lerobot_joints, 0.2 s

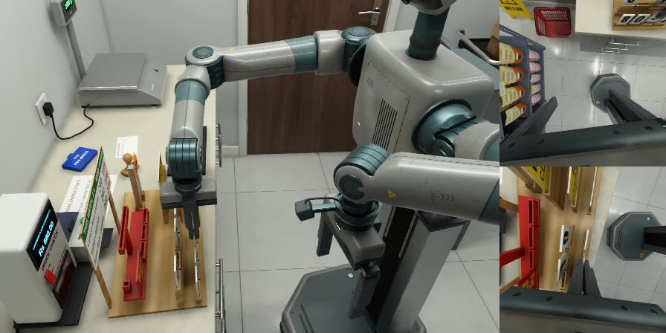R joints 86 13 -96 89 -93 83 -6, 609 16 104, 0 1 -100, -99 14 1, 3. L joints -18 122 23 138 112 -70 55, 385 354 284, 0 0 -100, 0 -100 0, 128. Torso joints 821. Base. Camera 674 746 937, -21 -73 -64, -96 27 1
{"right_j1.pos": 86.4, "right_j2.pos": 13.1, "right_j3.pos": -95.8, "right_j4.pos": 88.8, "right_j5.pos": -93.3, "right_j6.pos": 82.8, "right_j7.pos": -6.1, "right_grip.pos": 2, "left_j1.pos": -18.3, "left_j2.pos": 121.6, "left_j3.pos": 23.2, "left_j4.pos": 137.8, "left_j5.pos": 112.3, "left_j6.pos": -69.6, "left_j7.pos": 55.2, "left_grip.pos": 100, "t1.pos": 821.1, "forward.pos": 0.0, "left.pos": 0.0, "turn_left.pos": 0.0}

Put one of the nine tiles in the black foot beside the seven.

{"right_j1.pos": 90.2, "right_j2.pos": 13.7, "right_j3.pos": -93.4, "right_j4.pos": 90.0, "right_j5.pos": -89.5, "right_j6.pos": 86.3, "right_j7.pos": -5.9, "right_grip.pos": 0, "left_j1.pos": -18.3, "left_j2.pos": 121.6, "left_j3.pos": 23.2, "left_j4.pos": 137.8, "left_j5.pos": 112.3, "left_j6.pos": -69.6, "left_j7.pos": 55.2, "left_grip.pos": 100, "t1.pos": 821.1, "forward.pos": 0.0, "left.pos": 0.1, "turn_left.pos": 0.0}
